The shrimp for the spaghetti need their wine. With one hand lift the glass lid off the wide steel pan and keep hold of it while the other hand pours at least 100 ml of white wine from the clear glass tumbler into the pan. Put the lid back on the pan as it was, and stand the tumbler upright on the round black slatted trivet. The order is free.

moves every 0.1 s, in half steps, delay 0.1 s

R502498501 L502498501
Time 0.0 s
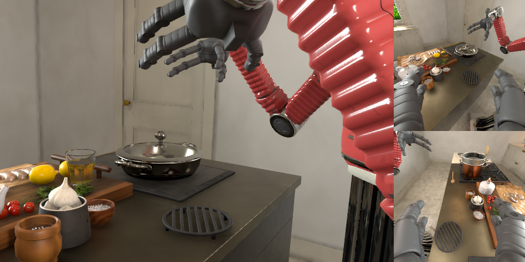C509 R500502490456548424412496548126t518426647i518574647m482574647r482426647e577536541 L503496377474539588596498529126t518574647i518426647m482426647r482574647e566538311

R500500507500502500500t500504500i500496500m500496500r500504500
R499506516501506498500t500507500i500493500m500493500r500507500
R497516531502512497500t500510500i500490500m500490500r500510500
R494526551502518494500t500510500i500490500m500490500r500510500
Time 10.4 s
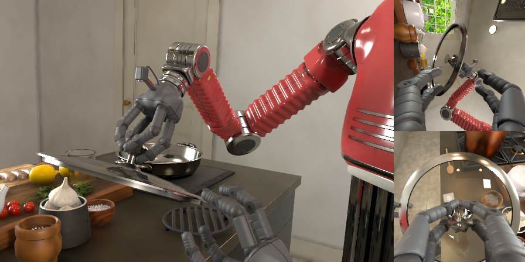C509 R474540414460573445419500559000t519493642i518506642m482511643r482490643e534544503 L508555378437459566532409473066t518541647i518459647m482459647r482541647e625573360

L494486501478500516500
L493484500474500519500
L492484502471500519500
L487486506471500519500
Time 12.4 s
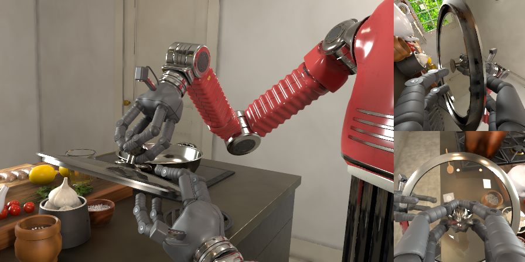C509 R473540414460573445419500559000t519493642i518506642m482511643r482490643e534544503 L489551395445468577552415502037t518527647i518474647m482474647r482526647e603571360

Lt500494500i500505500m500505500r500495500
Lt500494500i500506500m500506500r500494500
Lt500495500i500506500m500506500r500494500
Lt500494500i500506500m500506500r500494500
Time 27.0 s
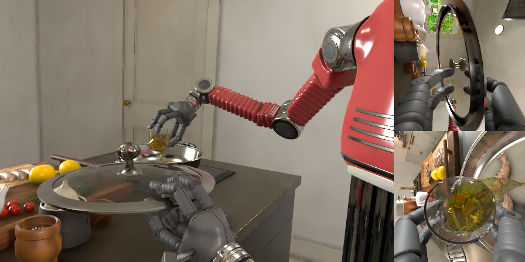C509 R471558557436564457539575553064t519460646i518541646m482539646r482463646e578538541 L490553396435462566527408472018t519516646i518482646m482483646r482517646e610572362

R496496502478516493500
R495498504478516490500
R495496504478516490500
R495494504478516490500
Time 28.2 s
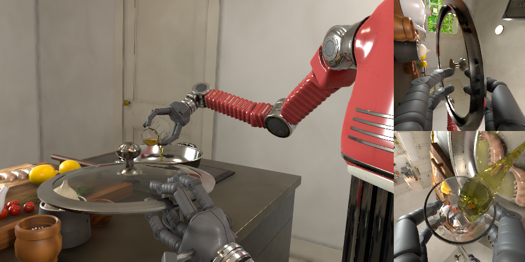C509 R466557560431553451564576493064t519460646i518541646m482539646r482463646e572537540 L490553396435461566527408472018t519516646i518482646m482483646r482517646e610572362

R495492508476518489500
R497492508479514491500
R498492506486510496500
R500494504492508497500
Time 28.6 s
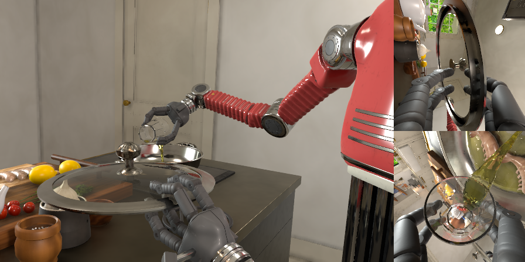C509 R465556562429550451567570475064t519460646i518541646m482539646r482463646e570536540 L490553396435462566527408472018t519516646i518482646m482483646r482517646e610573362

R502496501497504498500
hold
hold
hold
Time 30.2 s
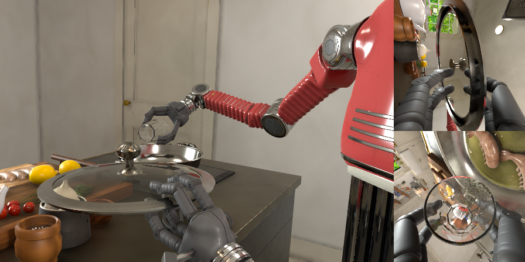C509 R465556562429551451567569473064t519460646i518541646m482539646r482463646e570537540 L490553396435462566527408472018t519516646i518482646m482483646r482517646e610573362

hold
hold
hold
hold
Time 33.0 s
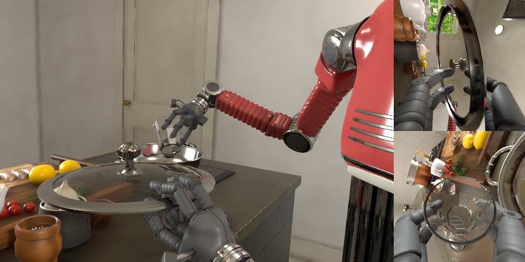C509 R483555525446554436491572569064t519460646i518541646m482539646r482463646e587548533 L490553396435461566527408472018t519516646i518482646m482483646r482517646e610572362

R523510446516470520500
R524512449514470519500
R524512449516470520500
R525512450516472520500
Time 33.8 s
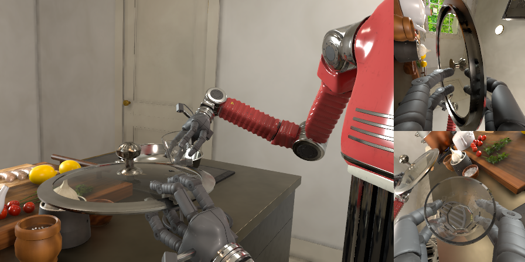C509 R493562502461558428443546568064t519460646i518541646m482539646r482463646e593552528 L490553396435461566527408472018t519516646i518482646m482483646r482517646e610572362

R524512449516470520500e509512487
R524512449514472519500
R525510447514472519500
R525512450517470518500
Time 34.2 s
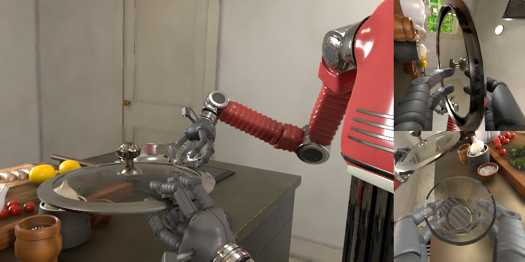C509 R498565491467561428424529558064t519460646i518541646m482539646r482463646e595554526 L490553396435461566527408472018t519516646i518482646m482483646r482517646e610572362

R524514449517470518500
R524516449516470520500
R524518449516470520500
R523518453514472519500
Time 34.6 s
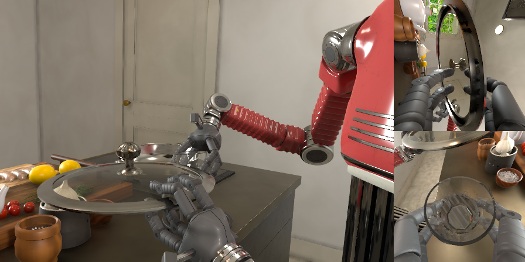C509 R502569480474566429410510542064t519460646i518541646m482539646r482463646e596555525 L490553396435461566527408472018t519516646i518482646m482483646r482517646e610572362

R521522456514474516500
R518528464510478514500e506508487
R512532474508486510500
R508534484506492506500
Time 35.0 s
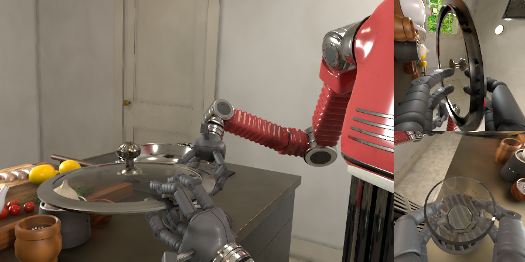C509 R506576472478569431404498528064t519460646i518541646m482539646r482463646e597556523 L490553396435462566527408472018t519516646i518482646m482483646r482517646e610572362

R506530494
R504524500
R502516501
R503508499
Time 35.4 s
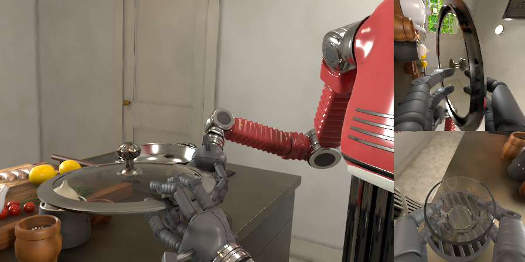C509 R506582472479570432404497527064t519460646i518541646m482539646r482463646e599557522 L490553396435462566527408472018t519516646i518482646m482483646r482517646e610572362

R503504499
hold
R502498501
hold
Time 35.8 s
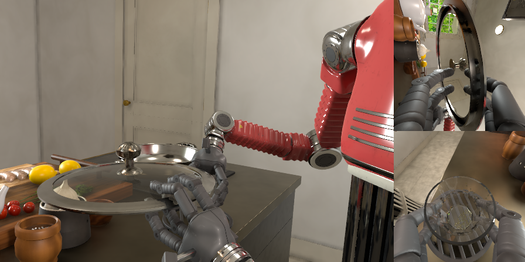C509 R506583471479570432404497527064t519460646i518541646m482539646r482463646e599557522 L490553396435461566527408472018t519516646i518482646m482483646r482517646e610572362

hold
hold
hold
hold
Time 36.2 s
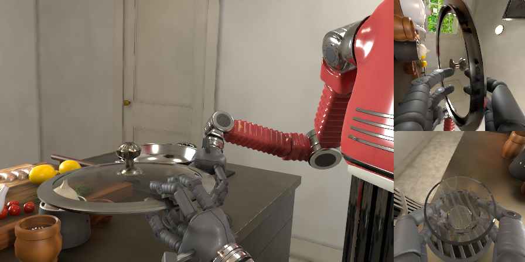C509 R506583472479570432404497527064t519460646i518541646m482539646r482463646e599557522 L490553396435461566527408472018t519516646i518482646m482483646r482517646e610572362

hold
hold
hold
hold
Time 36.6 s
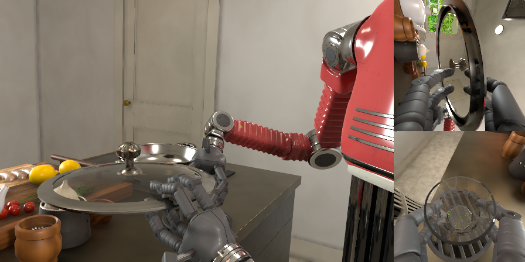C509 R506583472479570432404497527064t519460646i518541646m482539646r482463646e599557522 L490553396435461566527408472018t519516646i518482646m482483646r482517646e610572362

hold
hold
hold
hold
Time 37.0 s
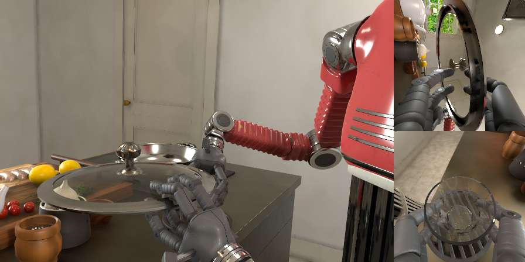C509 R506583472479570432404497527064t519460646i518541646m482539646r482463646e599557522 L490553396435461566527408472018t519516646i518482646m482483646r482517646e610572362

hold
hold
hold
hold
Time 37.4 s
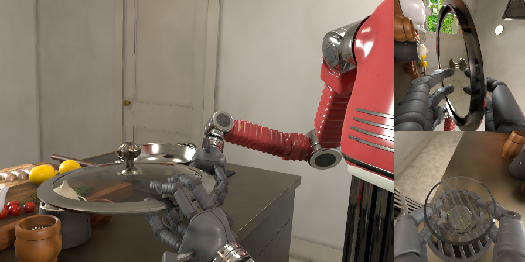C509 R506583472479570432404497527064t519460646i518541646m482539646r482463646e599557522 L490553396435461566527408472018t519516646i518482646m482483646r482517646e610572362

hold
hold
hold
R502496501
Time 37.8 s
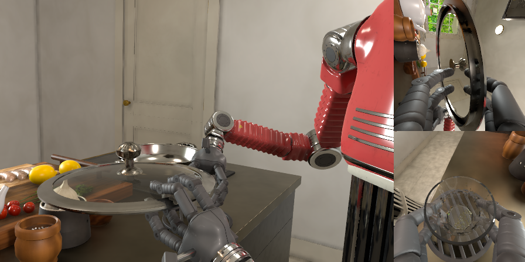C509 R506583472479570432404497527064t519460646i518541646m482539646r482463646e599557522 L490553396435461566527408472018t519516646i518482646m482483646r482517646e610572362

Lt500474486i501533484m501532485r501466481
hold
hold
R502494501
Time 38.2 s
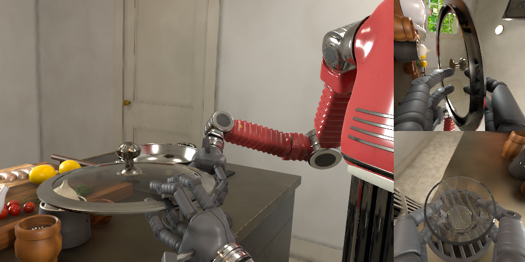C509 R506583472479570432404497527064t519460646i518541646m482539646r482463646e599557522 L490553396435461566527408472018t518516646i518482646m482482646r482516646e610572362

hold
hold
R503496499
hold
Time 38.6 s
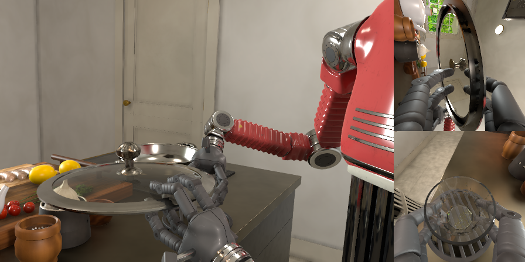C509 R506583472479570432404497527064t519460646i518541646m482539646r482463646e599557522 L490553396435461566527408472018t518516646i518482646m482482646r482516646e610572362

R502494501
hold
hold
hold
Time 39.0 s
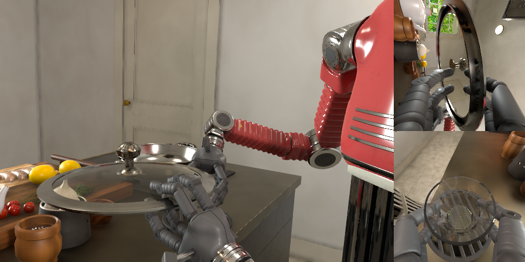C509 R506583472479570432404497527064t519460646i518541646m482539646r482463646e599557522 L490553396435461566527408472018t518516646i518482646m482482646r482516646e610572362

R503498499t500525495i500462490m500463490r500535490
Rt500511498i500482497m500482497r500516497
Rt500499500i500500501m500500501r500500501
Ri500501500m500501500r500499500
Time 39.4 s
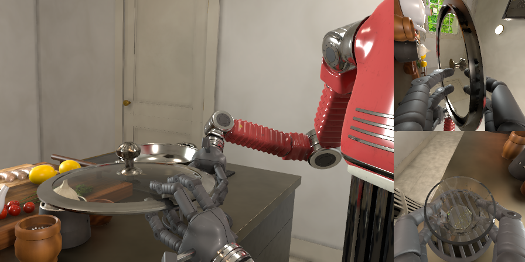C509 R506583472479570432404497527067t519459646i518541647m482540647r482462646e599557522 L490553396435461566527408472018t518516646i518482646m482482646r482516646e610572362

hold
Rt499500500i500500499m500500499r500500499
Rt500499500i500501500m500501500r500499500
Rt500495500i500504500m500505500r500494500
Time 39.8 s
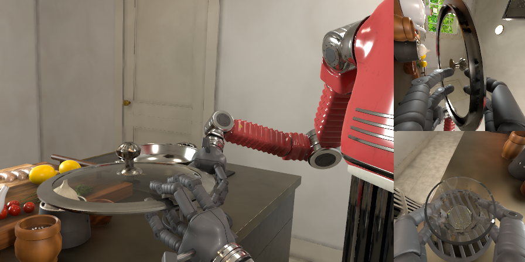C509 R506583472479570432404497527070t518458646i518544646m482542647r482460646e599557522 L490553396435461566527408472018t518516646i518482646m482482646r482516646e610572362

Rt500491500i500509500m500509500r500488500
Rt500489500i500511500m500511500r500486500
Rt500493500i500507500m500508500r500491500
Ri500502500m500504500
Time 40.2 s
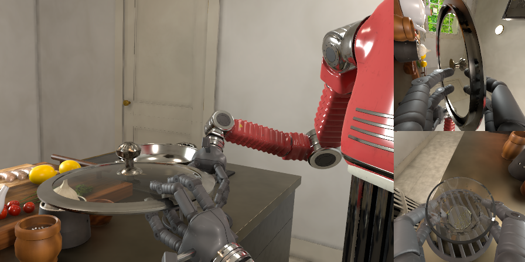C509 R506583472479570432404497527091t518447646i518554647m482552647r482448647e599557522 L490553396435461566527408472018t518516646i518482646m482482646r482516646e610572362

hold
hold
Rt500501500i500499500m500499500r500501500
R502496501t500497500i500502500m500503500r500497500
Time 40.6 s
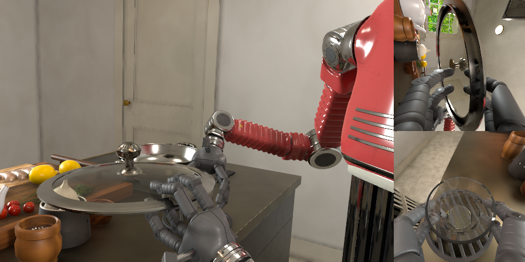C509 R506583472479570432404497527090t518447646i518553647m482553647r482447647e599557522 L490553396435461566527408472018t518516646i518482646m482482646r482516646e610572362

R504494505t500495500i500505500m500505500r500495500
R507484512
R509470520
R511452531
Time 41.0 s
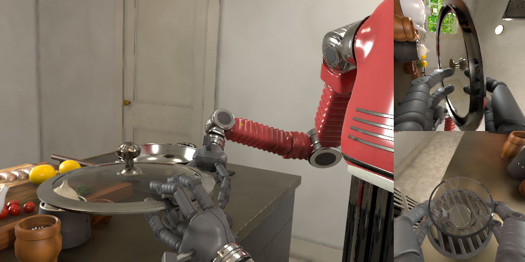C509 R507580474479570432404497527099t518442646i518558647m482557647r482443647e600555524 L490553396435461566527408472018t518516646i518482646m482482646r482516646e610572362

R511436538t500504500i500499500r500501500
R508424531t500508500i500496500m500497500r500504500
R502414516500498500500t500511500i500493500m500493500r500508500e477482525
R492408495t500510500i500490500m500490500r500510500e456482524
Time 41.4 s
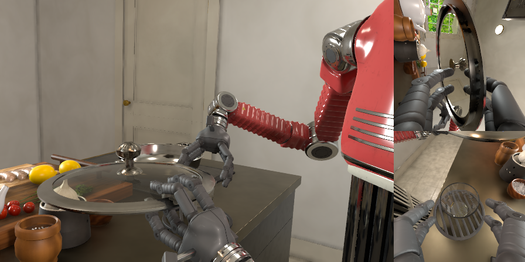C509 R509565480479570432404497526089t518449646i518555647m482555647r482446647e598551530 L490553396435461566527408472018t518516646i518482646m482482646r482516646e610572362

R483404475501498498500i500489500m500489500r500511500e439480525
R477406459t500504500i500495500m500490500r500505500
R471408448501500498500t500503500i500495500m500496500r500505500 L502494501
R466420442501500498500t500494500m500498500
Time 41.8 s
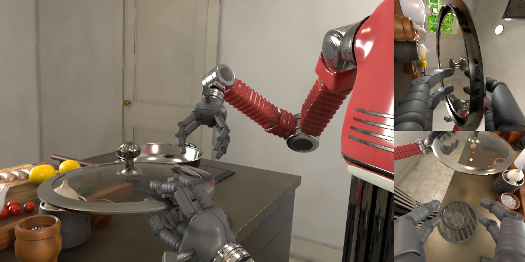C509 R504546472480571432403498526073t518456646i518546647m482544647r482455647e582545535 L490553396435461566527408472018t518516646i518482646m482482646r482516646e610572362

R464430434t500502500i500485499m500487499r500515499
R459440424500498500500t500502500i500499500m500498500r500502500
R455450419t500506500i500494500m500493500r500507500e397468486
R451456414501500498500t500502500i500505500m500505500r500495500e394476470
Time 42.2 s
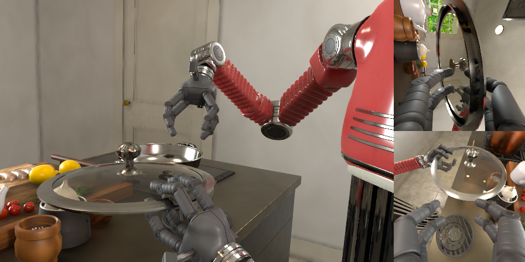C509 R495533457482572433403498525066t518458646i518539647m482538647r482462646e561537536 L490553396435462566527408472018t518516646i518482646m482482646r482516646e610572362

R449466410i500503500r500496500e395484452
R450476408e407494438
R448484407498500499500e414502426
R452488412e425504424
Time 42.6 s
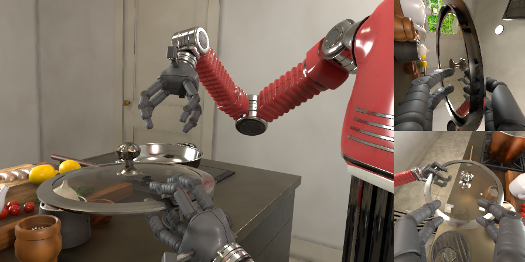C509 R484528438483573434403500525067t518458646i518542647m482541647r482459646e540534524 L490553396435462566527408472018t518516646i518482646m482482646r482516646e610572362

R457492423500498500500e439504428
R470496443
R483496460
R491496480
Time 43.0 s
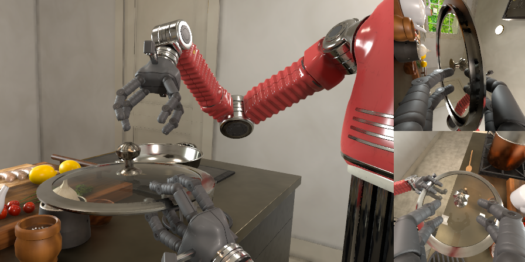C509 R476528426484573434403500524067t518458646i518542647m482542646r482458646e531534512 L490554396435462566527408472018t518516646i518482646m482482646r482516646e610572362

hold
hold
hold
hold
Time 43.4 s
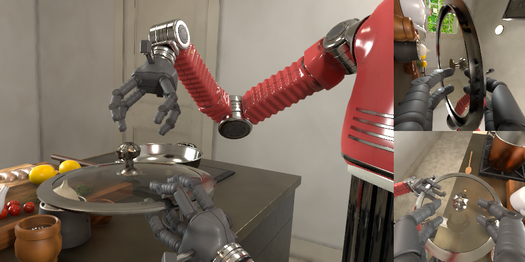C509 R476528425484573434403500524067t518458646i518542647m482542646r482458646e530534511 L490554396435461566527408472018t518516646i518482646m482482646r482516646e610572362

hold
hold
hold
hold
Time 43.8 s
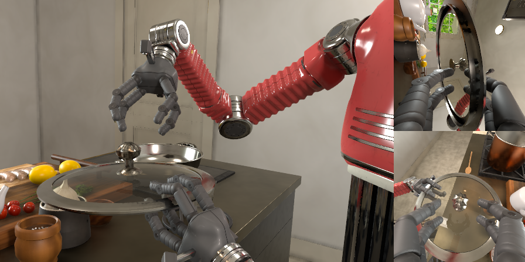C509 R476528425483573434403500524067t518458646i518542647m482542646r482458646e530534511 L490554396435461566527408472018t518516646i518482646m482482646r482516646e610572362

hold
hold
hold
hold
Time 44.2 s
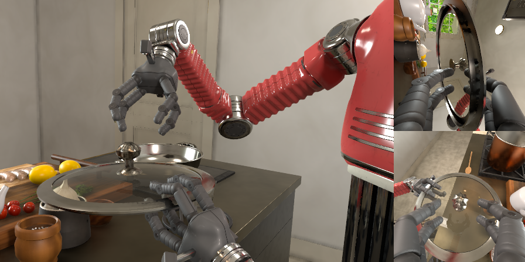C509 R476528425483573434403500524067t518458646i518542647m482542646r482458646e530534511 L490554396435461566527408472018t518516646i518482646m482482646r482516646e610572362

hold
hold
hold
hold
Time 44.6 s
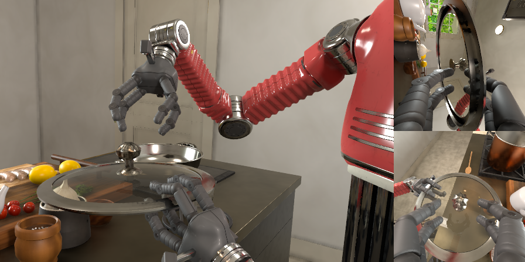C509 R476528425483573434403500524067t518458646i518542647m482542646r482458646e530534511 L490554396435461566527408472018t518516646i518482646m482482646r482516646e610572362

hold
hold
hold
hold
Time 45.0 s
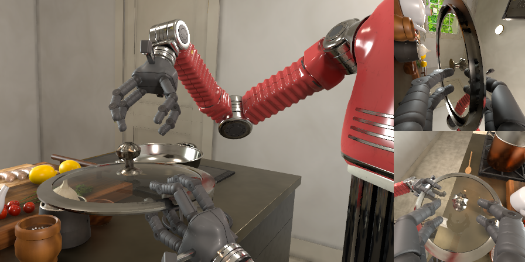C509 R476528425483573434403500524067t518458646i518542647m482542646r482458646e530534511 L490554396435461566527408472018t518516646i518482646m482482646r482516646e610572362

hold
hold
hold
hold
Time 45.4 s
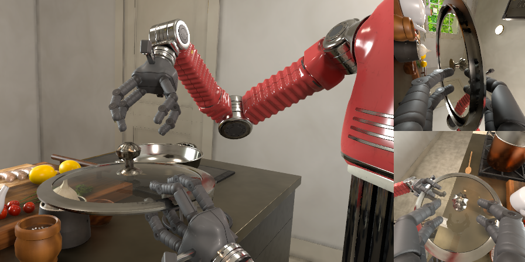C509 R476528425483573434403500524067t518458646i518542647m482542646r482458646e530534511 L490554396435461566527408472018t518516646i518482646m482482646r482516646e610572362

hold
hold
hold
hold
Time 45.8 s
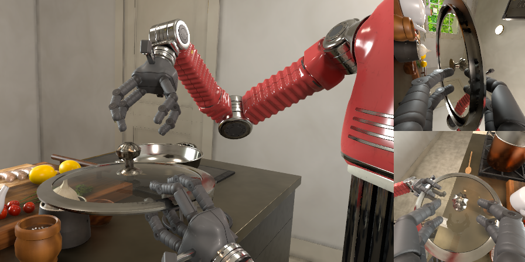C509 R476528425483573434403500524067t518458646i518542647m482542646r482458646e530534511 L490554396435461566527408472018t518516646i518482646m482482646r482516646e610572362

hold
hold
hold
Li501533484m501532484r501467481
